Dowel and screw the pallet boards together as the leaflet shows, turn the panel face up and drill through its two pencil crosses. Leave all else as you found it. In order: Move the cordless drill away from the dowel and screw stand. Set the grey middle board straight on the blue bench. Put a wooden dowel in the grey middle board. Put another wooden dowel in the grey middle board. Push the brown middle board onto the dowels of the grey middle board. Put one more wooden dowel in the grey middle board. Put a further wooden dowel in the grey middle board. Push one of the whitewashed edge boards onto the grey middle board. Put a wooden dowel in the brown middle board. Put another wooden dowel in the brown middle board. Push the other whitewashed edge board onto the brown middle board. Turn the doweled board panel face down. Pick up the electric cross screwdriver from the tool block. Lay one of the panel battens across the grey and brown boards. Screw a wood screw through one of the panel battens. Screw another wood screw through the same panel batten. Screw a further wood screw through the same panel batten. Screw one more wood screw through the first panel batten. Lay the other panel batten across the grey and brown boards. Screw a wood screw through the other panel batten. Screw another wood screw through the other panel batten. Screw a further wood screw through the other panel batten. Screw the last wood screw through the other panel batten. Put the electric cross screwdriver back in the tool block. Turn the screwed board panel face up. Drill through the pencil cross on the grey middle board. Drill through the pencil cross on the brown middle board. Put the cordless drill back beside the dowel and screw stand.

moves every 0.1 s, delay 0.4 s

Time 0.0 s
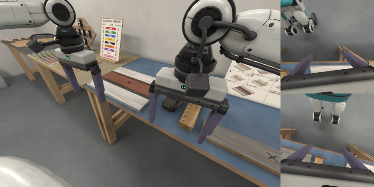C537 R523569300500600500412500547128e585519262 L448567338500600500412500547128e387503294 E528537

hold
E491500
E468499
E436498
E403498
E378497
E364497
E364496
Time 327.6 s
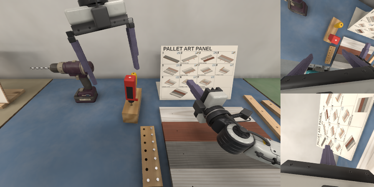C540 R553568355490500600500600500000e625567250 L480544328517598494587488547128e413497286 E500540

L498496509498483500500
L498497506499490500500
hold
L500500501500500500500
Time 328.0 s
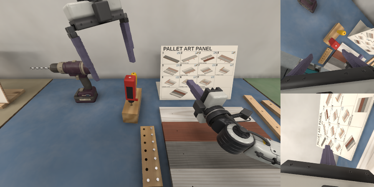C540 R553568355490500600500600500000e625566250 L479542333520598494571490570128e414496286 E500540

hold
hold
L499499504499493500500e503496498
L498497509498485500500
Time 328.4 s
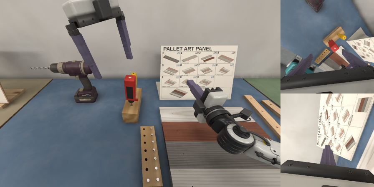C540 R553568355490500600500600500000e625567250 L478541335521598496561490578128e414496286 E500540

L498496511497482500500
L497496511497482500500
L497496511497482501500
L497496511497482501500
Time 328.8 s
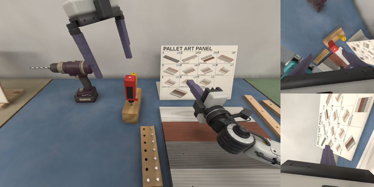C540 R553568355490500599500600500000e625566250 L478541336521598496558491581128e415495286 E500540

L498496511497482501500
L498496510497484501500
L499498506498490500500
L500500502
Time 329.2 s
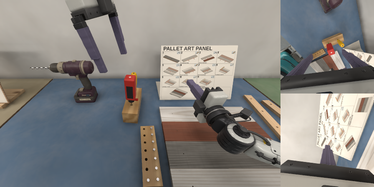C540 R553568355490500600500600500000e625566250 L477539341521598497530496595128e418494286 E500540

L499500501
hold
L500500500
hold
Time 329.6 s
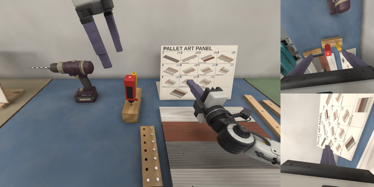C540 R553568355490500600500600500000e625566250 L476537345521598497511500599128e422493287 E500540

hold
L513515498501500507460
L525531497502501513460
L528537497502501513460
L521538498502500511500
L512540498501500507460
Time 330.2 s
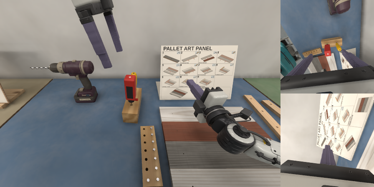C540 R553568355490500600500600500000e625566250 L477538345520598498511500599128e422494287 E500540

L506541499500500503470
L502541500
L500541501
L500540500
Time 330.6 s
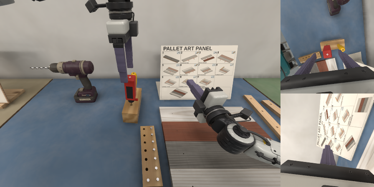C540 R553568355490500600500600500000e625566250 L487555344501600500512500599088e433495290 E500540

L500538500
L500530500
L500522500
L500514500
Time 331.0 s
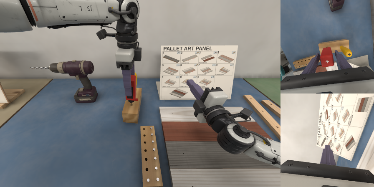C540 R553568355490500599500600500000e625566250 L488571344500600500512500599066e433501293 E500540

L500509500e501500500
hold
L501501500
hold
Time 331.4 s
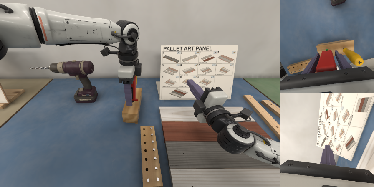C540 R553568355490500600500600500000e625566250 L488585343500600500512500599066e431506295 E500540

L500500500500501500460
L500500500501501500460
L500500500500500500460
hold
L500500500500500500460
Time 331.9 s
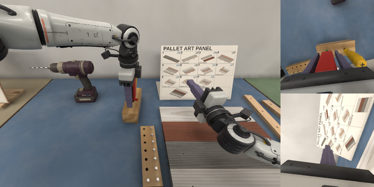C540 R553568355490500600500600500000e625566250 L488587343500600500512500599066e432506296 E500540

L500500499500500500490
L500500499500500500490
L500500499500500500490
hold
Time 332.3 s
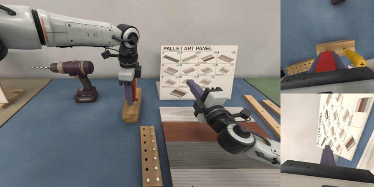C540 R553568355490500600500600500000e625566250 L488587344500600500512500599042e432506295 E500540

hold
hold
hold
L500491500
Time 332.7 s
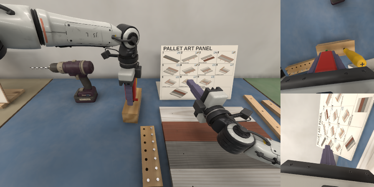C540 R553568355490500600500600500000e625566250 L488587343500600501512499599042e431506295 E500540

L500481500
L500469500
L499463500
L498460500500501500500
L495462500500502500500
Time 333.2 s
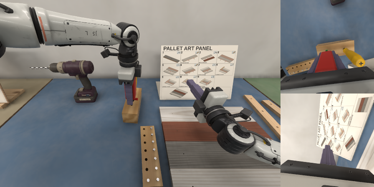C540 R553568355490500600500600500000e625566250 L488585343500600501512499599042e431506295 E500540

L484473500500507500500
L471484501500513501500
L464491501499516500500
L461494501500517500500
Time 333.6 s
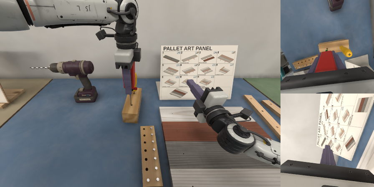C540 R553568355490500600500600500000e625566250 L487569343500600501514499599042e432500293 E500540

L460496501500518501500
L459496501500518501500
L459497501500517500500
L458498501499517500500
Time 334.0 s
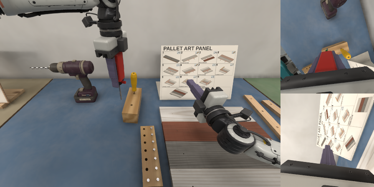C540 R553568355490500599500600500000e625566250 L475562344500600500533500594042e424498290 E500540

L457499501499518501500
L457500502500518501500
L458502502500518500500e477505489
L458503502500518500500
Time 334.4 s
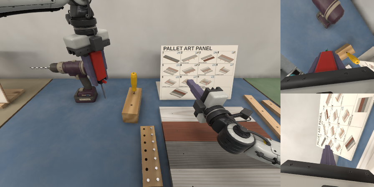C540 R553568355490500599500600500000e625566250 L456561344500600501557499582042e410499286 E500540

L458504502500517501500
L459505501500517501500
L461506501500518500500
L462506501500518500500
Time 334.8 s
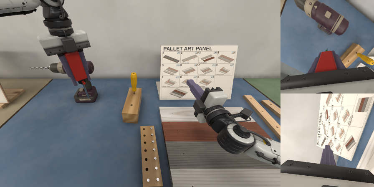C540 R553568355490500599500600500000e625566250 L437563345500600500578500563042e399503282 E500540

L464506501500518501500
L466506500500518501500
L468506499500518500500
L469506499500517500500
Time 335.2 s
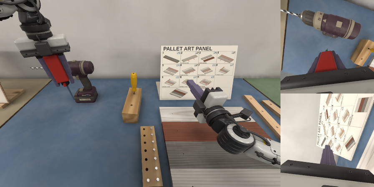C540 R553568355490500599500600500000e625566250 L419565346500600500592500540042e390507278 E500540

L470505499500517500500
L471505499500518501500
L472505499500518501500
L473504499500518500500
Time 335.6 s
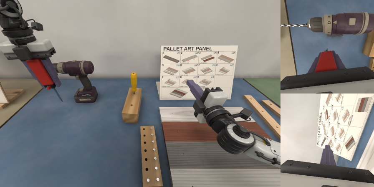C540 R553568355490500599500600500000e625566250 L404569346500600500599500513042e385511275 E500540

L474504499500518500500e496502495
L474504498501518500500e495501495
L474503498500518500500
L474504498500517501500
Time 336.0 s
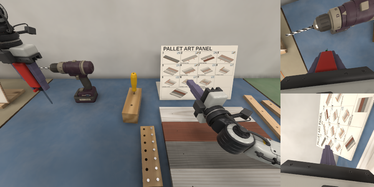C540 R553568355490500599500600500000e625566250 L391571346500600500599500486042e381514272 E500540

L475504498500517501500
L477503498500517501500
L486501499500510500500
L496500500500503500500
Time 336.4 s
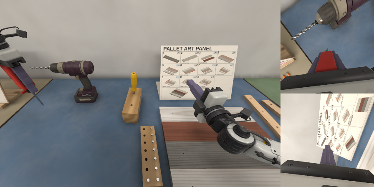C540 R553568355490500599500600500000e625566250 L379573345500600500591500459042e379516271 E500540

hold
hold
hold
hold
